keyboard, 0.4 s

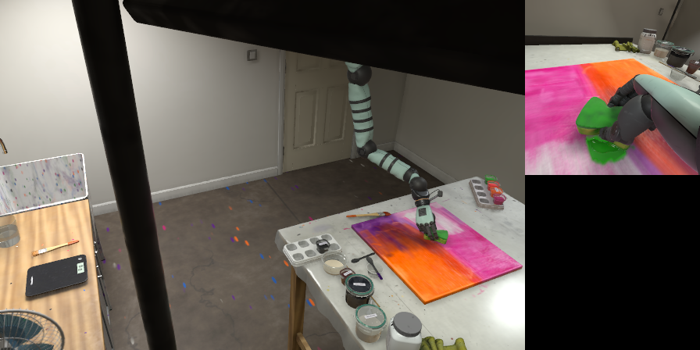R 771 1185 1460, 43 87 -25, -39 -7 -92, 32, tips 15 18 125, 22 65 126, 5 65 126, -12 42 58, -27 39 53. Base. Camera 2085, 0 51 86, 100 0 0

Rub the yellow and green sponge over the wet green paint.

> a12 x13 thumb 0 -4 0 index 1 1 1 middle 0 1 0 ring 0 -1 2 little 0 -1 2
